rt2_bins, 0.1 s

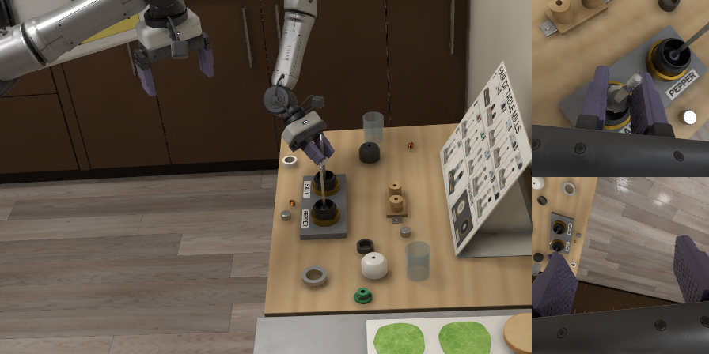R 524 34 1463, 0 0 -100, 0 -100 0, 94. L 202 455 961, 79 21 -57, 25 -97 -1, 24. Base. Camera 1762 -337 2127, -76 31 -57, 44 89 -11

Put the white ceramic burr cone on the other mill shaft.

0 128 128 128 128 128 128 0 128 128 119 128 128 128 217 128 128 128
